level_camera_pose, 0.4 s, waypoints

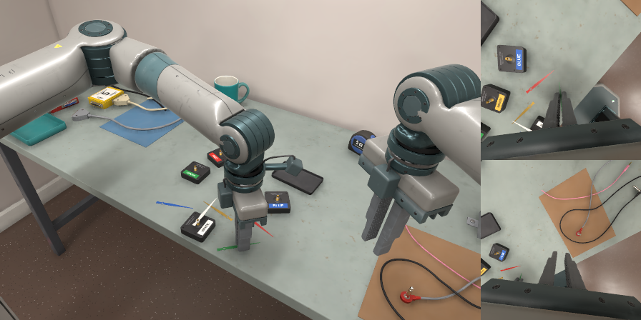R 229 440 348, 0 100 0, 35 0 -94, 20. L 12 551 429, 0 100 0, 24 0 -97, 6. Camera 563, 1 62 78, 100 -1 0
R557610337500600500535500406020 L503638357500600500524500403006

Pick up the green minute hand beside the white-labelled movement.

L502638356500600500567500426008
